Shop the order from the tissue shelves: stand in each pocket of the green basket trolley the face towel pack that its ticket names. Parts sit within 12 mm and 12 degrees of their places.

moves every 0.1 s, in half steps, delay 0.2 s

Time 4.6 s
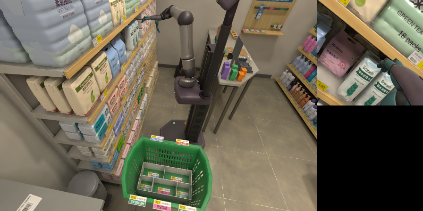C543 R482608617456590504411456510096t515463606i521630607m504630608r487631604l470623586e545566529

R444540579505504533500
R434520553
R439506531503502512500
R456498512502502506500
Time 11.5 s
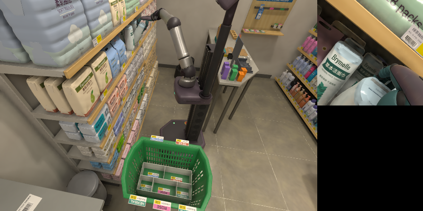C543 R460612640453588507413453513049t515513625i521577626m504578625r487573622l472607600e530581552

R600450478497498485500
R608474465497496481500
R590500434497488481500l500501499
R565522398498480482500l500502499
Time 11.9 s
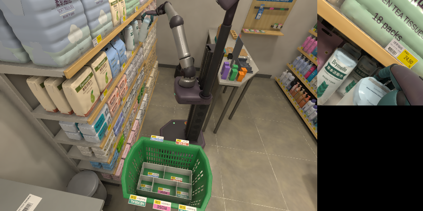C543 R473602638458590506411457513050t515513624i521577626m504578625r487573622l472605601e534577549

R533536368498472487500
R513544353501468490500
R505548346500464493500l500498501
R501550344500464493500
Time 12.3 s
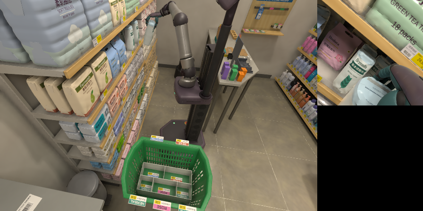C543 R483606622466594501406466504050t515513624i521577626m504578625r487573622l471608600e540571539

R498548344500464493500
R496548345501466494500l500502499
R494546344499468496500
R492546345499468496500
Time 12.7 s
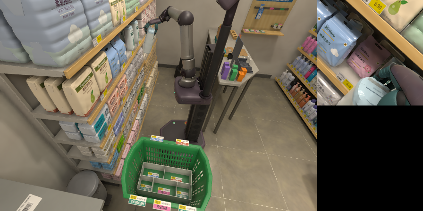C543 R483615595470595495406470484050t515513624i521577626m504578625r487573622l471606601e549565522

R489546345499468496500l501498501
R485546345501470494500
R482544345502472496500
R480542346501472497500l500501499
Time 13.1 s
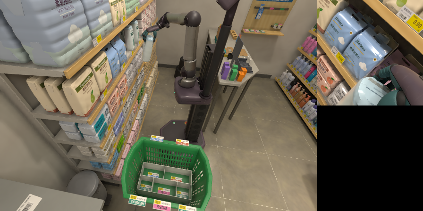C543 R481623571474596490410472468050t515513624i521577626m504578625r487573622l472606601e558563512

R477542345501474497500
R474542347501476497500
R471542347502478499500
R470540348500478500500
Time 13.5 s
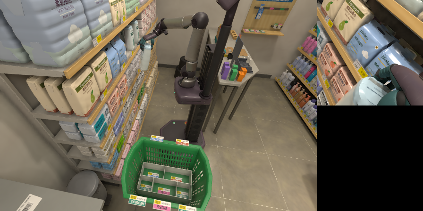C543 R477630546477597488415474455050t515513624i521577626m504578625r487573622l472607600e567563505

R467538347500478500500
R467538347500480500500
R470538348500480500500
R476538346500480500500
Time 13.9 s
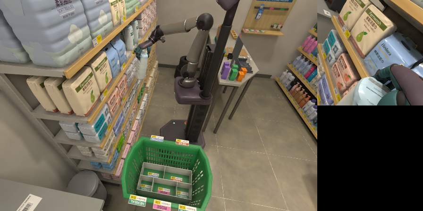C543 R473635525479597486420474446050t515513624i521577626m504578625r487573622l472607600e572563504

R485538345500480500500
R494538344500480500500
R504538345500480500500
R511536345500480500500
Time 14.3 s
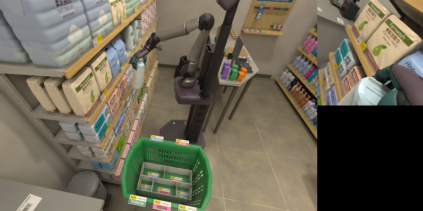C543 R469642500481597484426475438050t515513624i521577626m504578625r487573622l472607600e574563505

R521534345500478500500
R528534345498478501500
R539534348498480501500
R545532349498480501500
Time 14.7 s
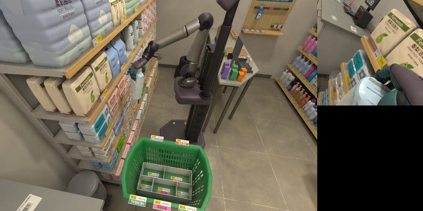C543 R470648475483597483433476430050t515513624i521577626m504578625r488573622l472607600e573563507

R550532350500480500500
R551530352500480500500
R550528350500478500500
R547528350500478500500
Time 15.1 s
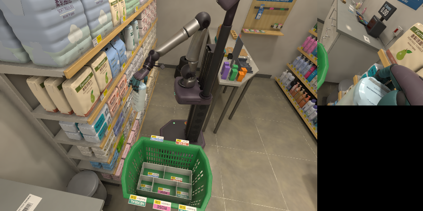C543 R478654448486597481442476422050t515513624i521577626m504578625r488573622l472607600e567563509

R542526348500476500500
R536524347500476500500
R532524345500476500500
R527522344502474499500
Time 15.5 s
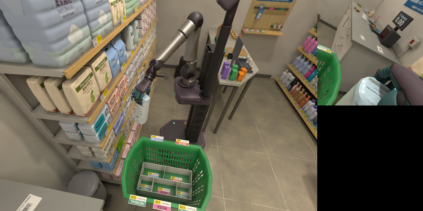C543 R484658427488597480451477416050t515513624i521577626m504578625r488573622l472607600e558563508

R523520342502474499500
R517518340502472499500
R513518341502472499500
R509520341502472499500
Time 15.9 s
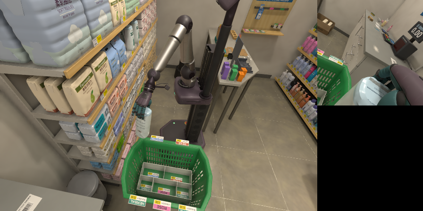C543 R488662402492598480463478409050t515513624i521577626m504578625r488573622l472607600e541565500

R507522343503472501500e457556375
R505526344503472501500e463566371
R506542348506474501500
R503562359509476499500
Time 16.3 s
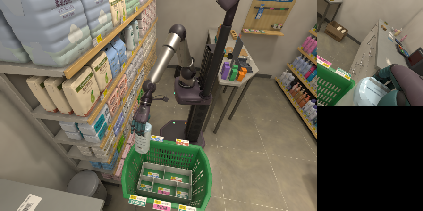C543 R489667374497598481480481404050t515513624i521577626m504578625r488573622l472607600e530575477

R503592381513480498500
R504616407518484498500
R503632438519492500500
R503634465519496500500
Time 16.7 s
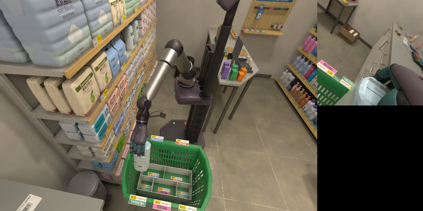C543 R490679353500599488491488401050t515513624i521577626m504578625r488573622l472607600e526590456

R502618484517500501500
R501592494514500500500
R500558500
hold
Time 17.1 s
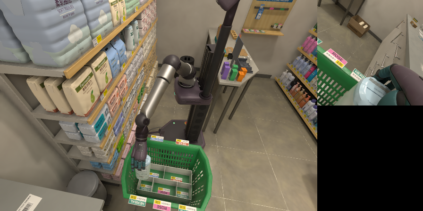C543 R490697349500600497493497400050t515513624i521577626m504578625r488573622l472607600e524601447

hold
hold
hold
hold
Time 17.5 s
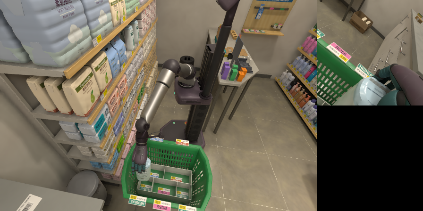C543 R490703349500600500493500400050t515513624i521577626m504578625r488573622l472607600e524605444

hold
R502496503
R502496506
hold
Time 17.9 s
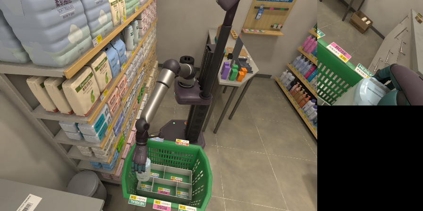C543 R490703349500600500493500400050t515513624i521577626m504578625r488573622l472607600e524605444

hold
hold
hold
hold
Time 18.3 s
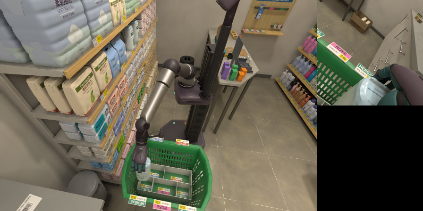C543 R490703349500600500493500400050t515513624i521577626m504578625r488573622l472607600e524605444

R503520505
R504544507
R504572507
R504588507e481552479
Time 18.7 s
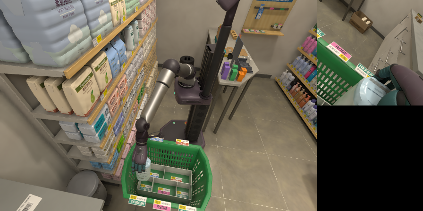C543 R490704349500600500493500400050t515513624i521577626m504578625r488573622l472607600e524605444

R503604505
R502612503
R502618503
R501618504
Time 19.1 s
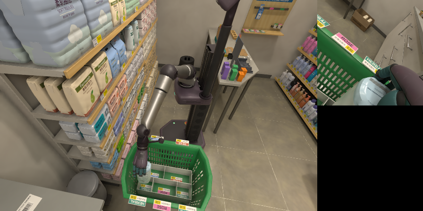C543 R490719350500600500493500400050t515513624i521577626m504578625r488573622l472607600e520612442

R502612503
R501602502
R501594502
R501590502
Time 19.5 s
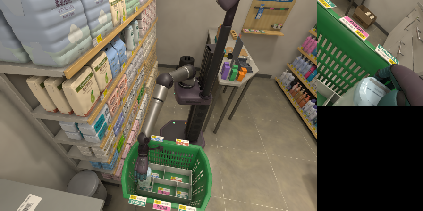C543 R490740350500600500493500400050t515513624i521577626m504578625r488573622l472607600e514628438

R502588503
R502586503
R502578503
R501568502t500504500m500499500
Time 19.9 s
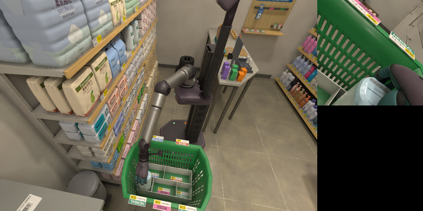C543 R490752350500600500493500400050t515513624i521577626m504578625r488573622l472607600e513638437

R501546502t500499500i500504500m500504500r500505500l500498501
R501526502t500490500i500513500m500513500r500516501l500495504
Rt499485500i500518500m500517500r500518501l501489506
Rt500486500m500514500r500517499l500494504
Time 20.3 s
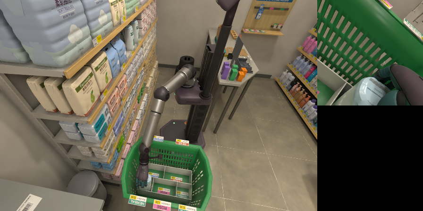C543 R490763350500600500493500400055t515511624i521580626m504581626r487576622l472605601e512649437

Rt500492500i500507499r500511498l500497502
hold
hold
hold
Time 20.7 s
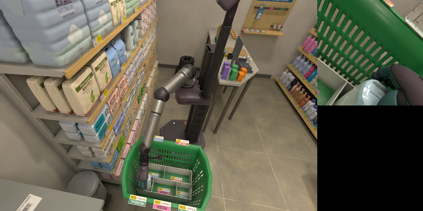C543 R490764350500600500493500400086t515496625i521597626m504597626r487597622l472598606e512650437

hold
R502470503i500501500l500501500
R502440503t500499500i500502500m500501500r500501500l500501499
R501408502
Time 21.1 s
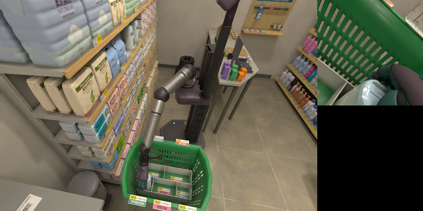C543 R490764350500600500493500400087t515496625i521597625m504598626r487598621l472598606e512650437

R501390504t500497500i500502500m500503500r500503500l500503498
R498376508t500498500e514394510
R495366515498502501500t500496499i500504500m500505500r500505500l499506497e516384518
R494356523496506501500l499506497e514376532
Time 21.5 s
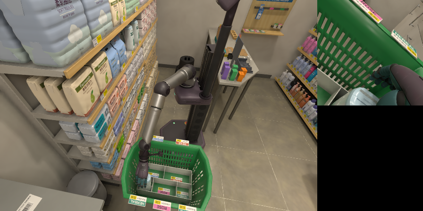C543 R490750350500600499493499400092t515493625i521600625m504600626r487600621l473596606e512639438

R491350534493508500500t500495499i500505499m500505500r500505500l499507496e509370547
R488348548493510500500m500504499l499506497
R488350563493510500500t500497499i500503499m500504498r500504499l499506496
R488358580496512501500t500497498i500503498m500503498r500503499l499506496
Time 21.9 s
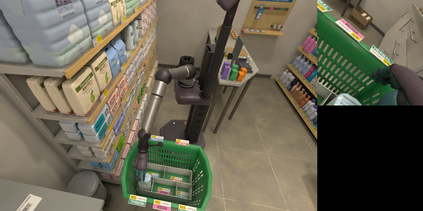C543 R489728353500600497490497401096t515488623i521605624m504605626r487606621l473601604e513620442

R486370595498512501500i500504497m500504498r500504498l500504497
R486386614502512499500t500496498i500504498
R486402629504514499500t500499500i500507497m500502499l499505497
R487420640508514497500t500498499i500508496m500502499r500502499
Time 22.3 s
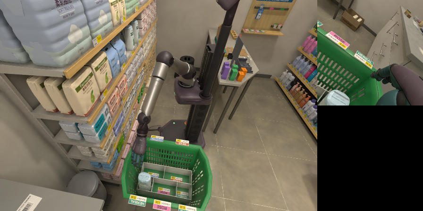C543 R486706365499600494483494402096t515484621i521606624m504610623r487610620l473604602e514599455

R485434649511514498500i500504497l500503498e544418589
R483444652509516496500t500496498i500504497m500502499r500502499l500503498e544428589
R480450656508518497500t502497498i500505497m500502499r500502498l500503497e545434590
R479452657506520498500t500498499i500508496m500502499
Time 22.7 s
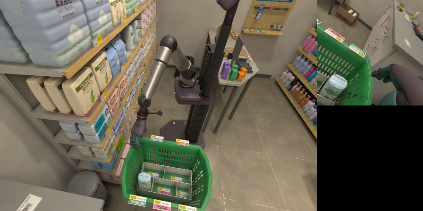C543 R484693387499600497476497403096t515483620i521609623m504612622r487613619l472609599e519584470

R476452657503522498500t500498498i500508495m500502498r500502498l500503498
R473452656500524500500
R470450656497526502500i501506496m500502499r500502499
R468450655495530503500t500498499i501505496l499502498
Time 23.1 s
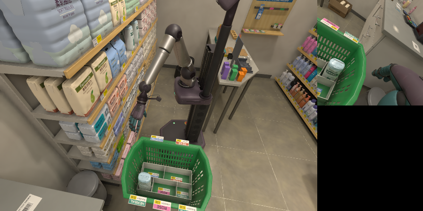C543 R480686411500600500465500406096t515479618i521612621m504615620r487615616l472610598e526574486

R464450653492532505500i501507496m500502499r500502499l500503498
R461450652490534507500t500498499i500506496e574472569
R461450652487536509500i500503496m500502498r501502499l500503497e579476556
R461450652485538510500t500498499i500502497e583480539
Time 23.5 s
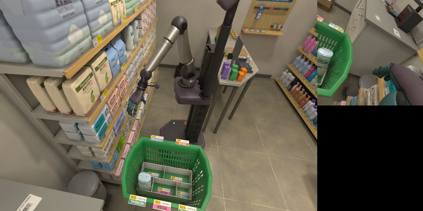C543 R474678435498600496451496413096t515478617i521615620m504617619r487617615l472613596e534567501

R462450654484540513500i500502497m500502499r500502499l500502498
R467448653484542515500t500498499i500502498
R472448655485542517500t500498499i500502499m500502499r500502498l500502499
R482448655485542517500i500501499
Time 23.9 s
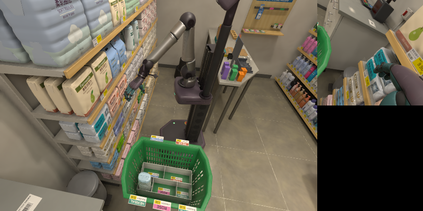C543 R466669462489599488432484428096t516475616i521619616m504619618r487619614l472616593e550563510

R489450655486540519500t499498499i500502499m500502499r500502498l500501499
R498450657487540520500t499499499
R505450657488540522500t500498498i500502498m500502498r500502499l499502498
R514452656488538522500i500501499
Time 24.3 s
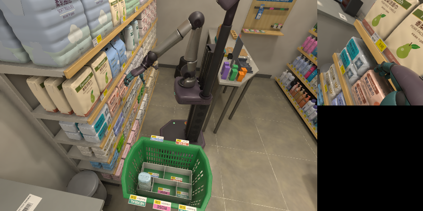C543 R463661486476596484420471447096t515473615i521621615m504621617r487621612l472616593e562562508

R521452656488538522500t500498498i500502498r500502499l499503497
R527454654491536523500t500498499i500501499r500501499
R531454654493536522500t500498499i500502499m500501499r500502499l499503497
R533454653494534520500r500501499
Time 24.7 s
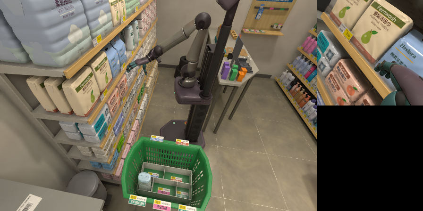C543 R465654507463592484416460464096t515471613i521622613m504623615r487623611l472617592e569563506

R533454653494532520500t500498499i500502499m500502499r500502499l499503497
R530454652496530519500m500502499r500501499
R529454653498530518500t500498498i500501498m500502498r500502498l500502498
R526454653498528516500
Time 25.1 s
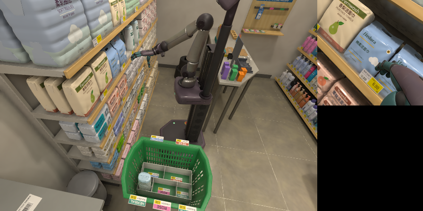C543 R469645534449585489416448483096t515469612i521624612m504624614r487625610l470621589e571563503

R526454653500526514500t500498498i500502498m500502498r500502498l500501498
R524452654499524513500t500499499
R524452654500524512500t500499498m500502498r500502499l499502498
R521452653499522510500i500501499r500501499
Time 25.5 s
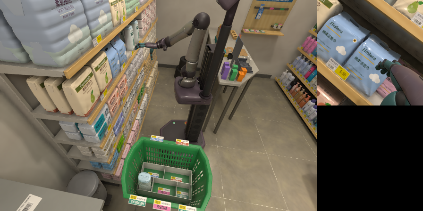C543 R472639556442581496419441494096t515467610i521626610m504626612r487627608l471621588e567563505

R521452653501520509500t500498498i500502498m500502498r500502498l499503496
R519452653500518507500r500501499
R516452652502516506500t500498498i500502498m500502499r500502498l500502497
R509452652502514506500
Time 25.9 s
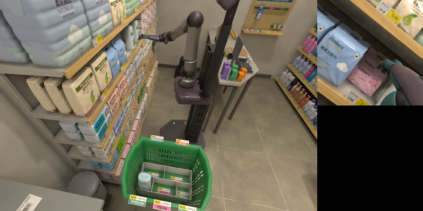C543 R475631580437578502422437503096t515466608i522628609m504628609r487629606l470622587e559563511

R494452648502512506500t500499499i500501499m500501499l499503496
R463456629501510509500l499503496
R427464608502508513500
R395474576503506515500
